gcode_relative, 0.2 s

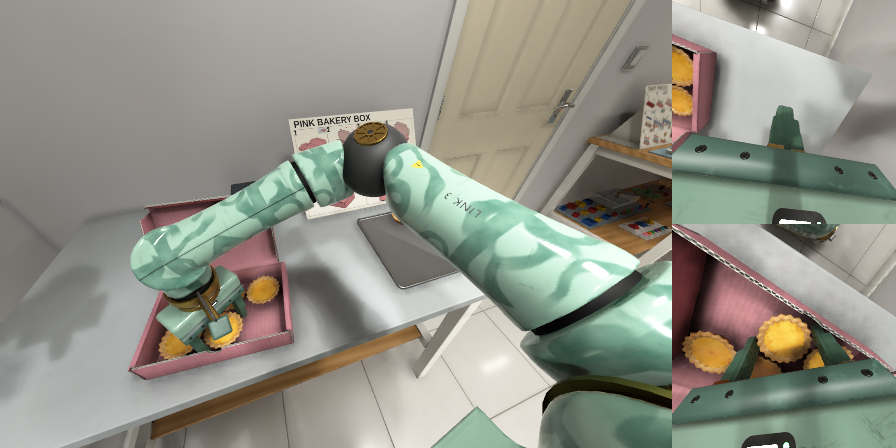R 463 56 26, 1 0 -100, -52 85 -1, 73. L 499 329 122, 0 -1 -100, 9 100 -1, 0. Base. Head -28 40. Camera 189 -39 453, 68 -36 -64, -47 -88 0

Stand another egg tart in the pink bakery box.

T1 G91 G1 X-0.2 Y0.3 Z5.2
T2 G91 G1 X0.0 Y0.0 Z0.0 A0.0 B0.0 C0.0 S0.4
